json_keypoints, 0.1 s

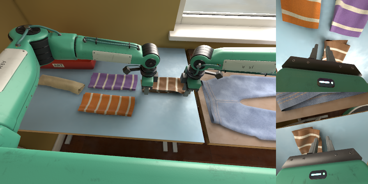R 532 -202 39, 0 0 -100, -100 0 0, 28. L 530 -9 39, 0 0 -100, 100 0 0, 28. Base. Head 4 54. Camera 129 4 573, 58 4 -81, 7 -100 0
{"right": {"points": [531.5, -201.8, 159.4, 555.6, -201.7, 39.5, 507.8, -201.7, 39.4]}, "left": {"points": [530.8, -9.3, 159.1, 554.1, -9.0, 39.0, 506.3, -8.9, 39.2]}, "base": [0.0, 0.0, 0.000], "head": [0.071, 0.942]}

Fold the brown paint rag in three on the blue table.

{"right": {"points": [533.3, -202.4, 161.4, 564.4, -202.3, 41.5, 502.7, -202.3, 41.4]}, "left": {"points": [531.6, -10.0, 160.2, 561.9, -9.7, 40.1, 500.2, -9.6, 40.3]}}
